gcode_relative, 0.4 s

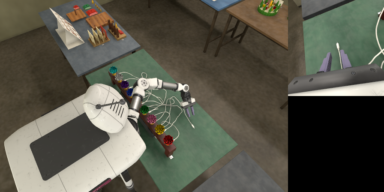R 787 -28 885, -14 -69 -71, -98 20 0, 29. Base. Camera 65 -448 2248, 32 47 -82, 81 -58 -2

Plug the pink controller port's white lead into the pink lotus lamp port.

G91 G1 X-0.3 Y-5.2 Z-22.4 A0.4 B0.3 C1.2 S28.9
